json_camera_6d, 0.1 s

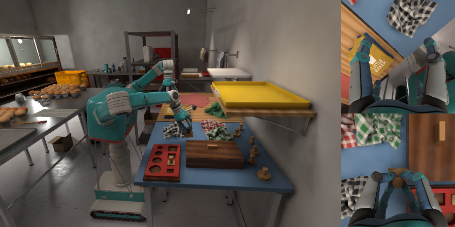R 100 91 991, 46 84 30, -69 55 -48, 16, tips 0 -15 123, 14 0 122, 0 14 123, -15 0 123. L -16 -125 1235, 2 93 38, -9 38 -92, 126, tips 0 73 123, 73 0 123, 0 -73 123, -73 0 123. Base. Camera 567, -2 -93 -38
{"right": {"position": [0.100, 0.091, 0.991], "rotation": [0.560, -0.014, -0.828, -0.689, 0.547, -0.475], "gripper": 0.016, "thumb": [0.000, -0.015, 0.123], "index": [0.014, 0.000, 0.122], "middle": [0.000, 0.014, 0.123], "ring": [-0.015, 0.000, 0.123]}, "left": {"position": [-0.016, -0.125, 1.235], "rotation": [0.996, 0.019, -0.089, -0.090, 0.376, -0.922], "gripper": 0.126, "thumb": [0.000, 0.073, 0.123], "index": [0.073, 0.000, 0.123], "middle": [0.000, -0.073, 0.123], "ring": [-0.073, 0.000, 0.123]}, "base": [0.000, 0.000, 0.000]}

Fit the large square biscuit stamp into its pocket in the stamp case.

{"right": {"position": [0.067, 0.101, 0.968], "rotation": [0.566, -0.007, -0.824, -0.695, 0.534, -0.482], "gripper": 0.001, "thumb": [0.000, -0.005, 0.118], "index": [0.001, 0.000, 0.115], "middle": [0.000, 0.000, 0.116], "ring": [-0.003, 0.000, 0.117]}, "left": {"position": [-0.016, -0.125, 1.235], "rotation": [0.996, 0.017, -0.090, -0.090, 0.376, -0.922], "gripper": 0.126, "thumb": [0.000, 0.073, 0.123], "index": [0.073, 0.000, 0.123], "middle": [0.000, -0.073, 0.123], "ring": [-0.073, 0.000, 0.123]}, "base": [0.000, 0.000, 0.000]}
